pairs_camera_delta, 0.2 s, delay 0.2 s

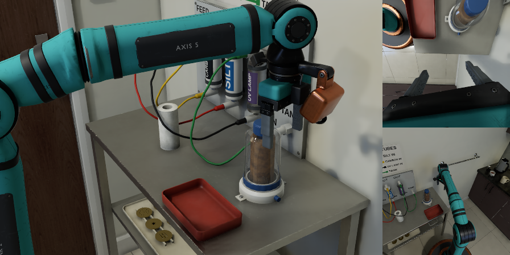R 185 10 994, 4 89 45, 71 -35 62, 91. Camera 719, -4 -89 -46

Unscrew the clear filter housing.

position x=-15 y=-58 z=+115 rotation rx=+1.8 ry=+29.6 rz=+15.4 grip=-4
